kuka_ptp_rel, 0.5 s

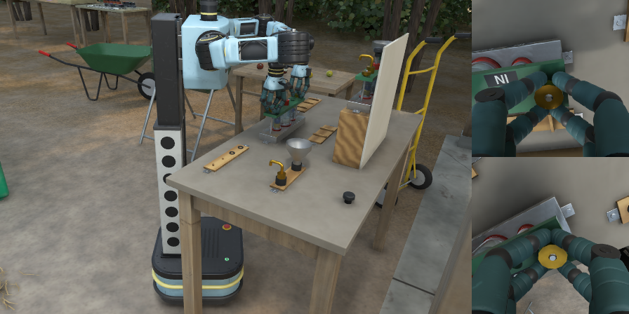R joints 103 33 -106 131 92 -76 -113, 310 -64 977, 1 0 -100, -87 -49 0, 0, tips 19 -6 131, 19 7 131, -19 14 131, -19 -9 131. L joints 92 43 -96 109 -91 85 113, 443 136 976, 0 0 -100, 68 73 0, 4, tips 19 9 131, 19 -11 131, -19 -8 131, -19 7 130. Torso joints 735. Base. Camera 117 -1476 1481, 3 89 -46, 100 -2 3

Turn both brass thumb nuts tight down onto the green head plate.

R: PTP_REL {A1 0.82, A2 -0.25, A3 -0.39, A4 -0.08, A5 0.47, A6 0.43, A7 59.71}
R: SET_thumb({thumb_x 0.0, thumb_y 4.1, thumb_z -2.3})
R: SET_index({index_x 0.0, index_y -7.6, index_z -3.7})
R: SET_middle({middle_x 0.0, middle_y -7.4, middle_z -4.0})
R: SET_ring({ring_x 0.0, ring_y 6.6, ring_z -4.0})
L: PTP_REL {A1 0.47, A2 0.03, A3 -0.30, A4 0.12, A5 0.28, A6 -0.19, A7 -59.86}
L: GRIP(0.0)
L: SET_thumb({thumb_x 0.1, thumb_y -3.9, thumb_z -2.4})
L: SET_index({index_x 0.0, index_y 6.0, index_z -3.2})
L: SET_middle({middle_x 0.0, middle_y 5.9, middle_z -3.0})
L: SET_ring({ring_x 0.0, ring_y -6.1, ring_z -3.2})
SET_torso({t1 -1.4})
